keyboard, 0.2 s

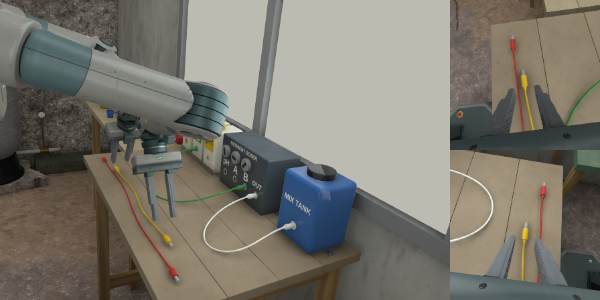R -116 522 883, 24 88 -42, -87 0 -49, 38. L -332 521 1251, -24 88 41, 86 0 52, 38. Base. Camera 591, 3 34 94, 100 -9 0

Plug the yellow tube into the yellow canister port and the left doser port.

L> a1 f1 w1
